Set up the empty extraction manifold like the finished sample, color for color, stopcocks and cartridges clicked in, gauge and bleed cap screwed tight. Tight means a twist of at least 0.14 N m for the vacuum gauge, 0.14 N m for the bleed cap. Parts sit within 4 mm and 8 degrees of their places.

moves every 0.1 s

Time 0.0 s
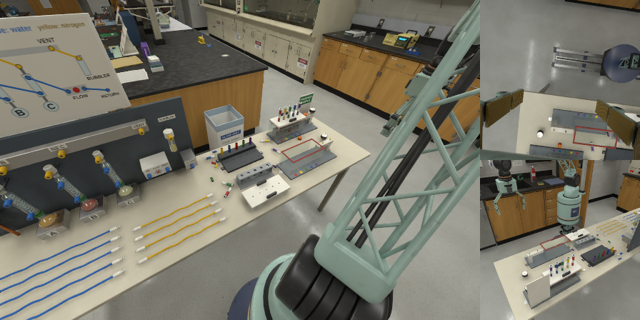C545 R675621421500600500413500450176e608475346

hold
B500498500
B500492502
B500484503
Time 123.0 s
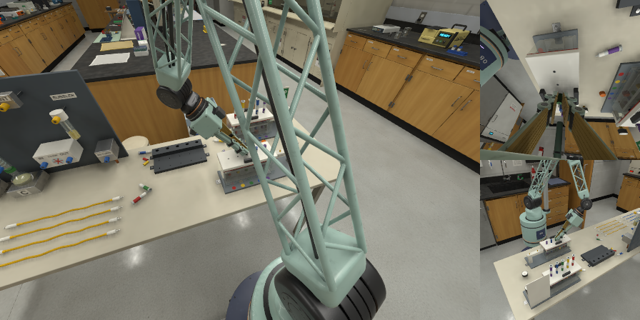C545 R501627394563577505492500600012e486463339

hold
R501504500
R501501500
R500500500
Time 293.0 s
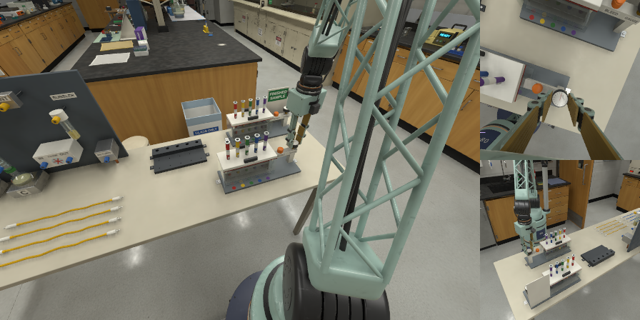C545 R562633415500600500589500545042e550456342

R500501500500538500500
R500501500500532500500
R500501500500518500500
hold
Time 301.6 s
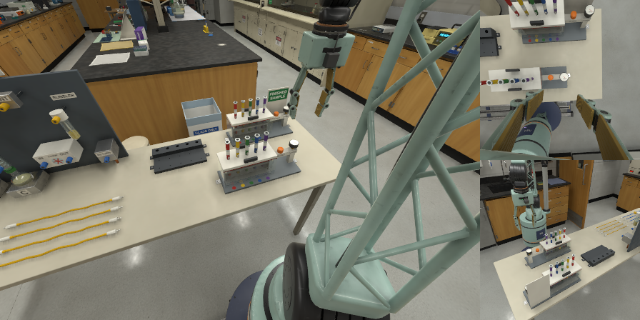C545 R560587402500600500599500515090e544441303

hold
hold
hold
hold
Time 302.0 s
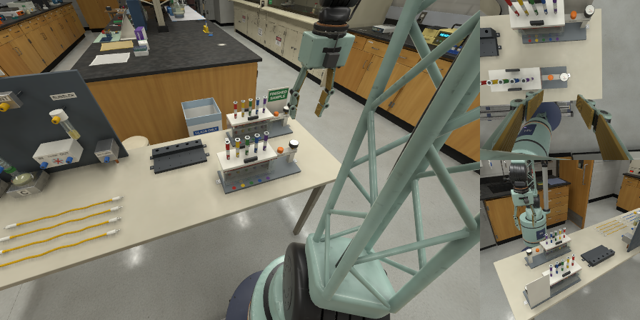C545 R560587402500600500599500515090e544441303

done
